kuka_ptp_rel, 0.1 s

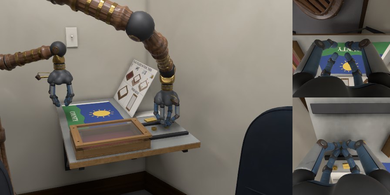R joints 85 70 -118 76 75 -59 -80, 508 -690 27, 0 0 -100, 15 99 0, 9, tips 0 -15 176, 16 -1 177, 0 14 176, -16 -1 177. L joints 15 31 -85 104 32 -105 -21, 427 -136 110, 0 0 -100, 15 99 0, 39, tips 0 30 179, 29 0 179, 0 -29 179, -30 0 179. Torso joints 504. Base. Camera -886 -980 587, 92 26 -29, 28 -96 1

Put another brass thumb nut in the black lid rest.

R: GRIP(29.1)
R: SET_thumb({thumb_x 0.0, thumb_y -7.7, thumb_z 2.8})
R: SET_index({index_x 10.5, index_y 0.0, index_z 4.4})
R: SET_middle({middle_x 0.0, middle_y 10.5, middle_z 4.4})
R: SET_ring({ring_x -10.6, ring_y 0.0, ring_z 4.3})
L: GRIP(39.8)
